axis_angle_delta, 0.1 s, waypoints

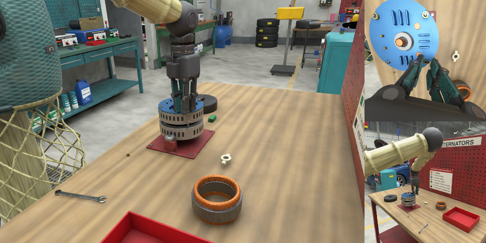R 738 -271 154, 1 -1 -100, 78 -63 1, 18. Camera 803 -954 424, -10 90 -42, 100 9 -4

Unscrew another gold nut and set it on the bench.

position: -0.1 -0.1 -0.6; rotation: 0.08 -0.92 -0.38 0.3
